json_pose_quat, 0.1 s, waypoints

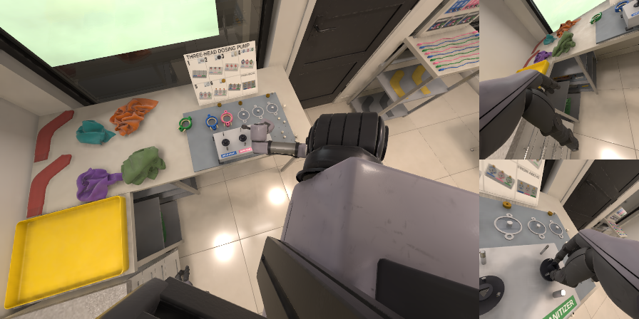R 204 -508 908, 1 -4 -100, -20 -98 3, 3, tips 16 34 125, 21 59 126, 5 45 63, -12 43 56, -28 40 51. L 250 240 1022, 0 0 -100, -94 34 0, 96, tips 15 12 123, 26 -105 124, 5 -106 125, -16 -106 122, -40 -102 103. Base. Camera 177 -49 1732, 10 -30 -95, -94 -33 0
{"right": {"position": [0.204, -0.508, 0.908], "rotation": [0.018, 0.995, -0.103, 0.007], "gripper": 0.003, "thumb": [0.016, 0.034, 0.125], "index": [0.021, 0.059, 0.126], "middle": [0.005, 0.045, 0.063], "ring": [-0.012, 0.043, 0.056], "little": [-0.028, 0.040, 0.051]}, "left": {"position": [0.250, 0.240, 1.022], "rotation": [0.000, -0.574, 0.819, 0.002], "gripper": 0.096, "thumb": [0.015, 0.012, 0.123], "index": [0.026, -0.105, 0.124], "middle": [0.005, -0.106, 0.125], "ring": [-0.016, -0.106, 0.122], "little": [-0.040, -0.102, 0.103]}, "base": [0.000, 0.000, 0.000]}

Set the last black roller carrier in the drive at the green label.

{"right": {"position": [0.204, -0.508, 0.892], "gripper": 0.000, "thumb": [0.018, 0.046, 0.121], "index": [0.021, 0.048, 0.122], "ring": [-0.012, 0.042, 0.056], "little": [-0.027, 0.039, 0.053]}, "left": {"position": [0.250, 0.240, 1.023]}}
